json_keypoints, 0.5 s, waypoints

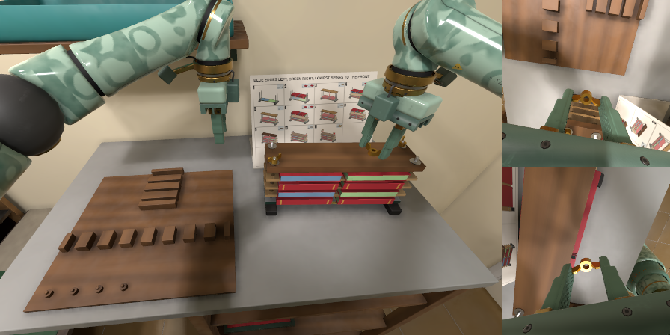R 518 -256 238, 0 0 -100, -86 -51 0, 37. L 572 68 238, -1 0 -100, 100 0 -1, 37. Base. Head 0 42. Camera 161 -1 502, 74 0 -67, 0 -100 0
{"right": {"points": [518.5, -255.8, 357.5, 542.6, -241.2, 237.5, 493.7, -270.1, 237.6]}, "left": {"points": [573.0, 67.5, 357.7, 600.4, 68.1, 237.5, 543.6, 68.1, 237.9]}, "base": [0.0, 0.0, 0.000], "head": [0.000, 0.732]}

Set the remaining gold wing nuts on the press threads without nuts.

{"right": {"points": [518.9, -254.9, 357.3, 538.6, -242.9, 237.3, 498.3, -266.8, 237.4]}, "left": {"points": [573.4, 68.5, 357.2, 582.4, 69.0, 237.1, 562.4, 69.0, 237.3]}, "base": [25.8, -111.3, -0.002]}
